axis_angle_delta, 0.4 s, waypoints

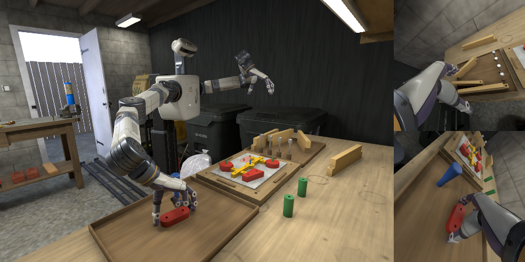R 419 -711 25, 15 -8 -99, 49 87 0, 96, tips 15 -10 124, 24 103 125, 6 103 125, -10 40 66, -21 39 60. L 528 46 314, 0 0 -100, -100 0 0, 96, tips 15 12 123, 21 -106 124, 4 -106 125, -13 -107 122, -28 -104 102. Base. Camera 695 -1107 384, -43 87 -24, 90 44 -4

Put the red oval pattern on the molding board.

right position: 0.0 0.0 -0.1; rotation: -0.91 -0.31 0.27 0.1; gripper: 8.4; thumb: 0.0 0.8 0.1; index: 0.0 -0.7 0.1; middle: 0.0 -0.5 0.0; little: 0.0 0.0 0.0
left position: 0.0 0.0 0.0
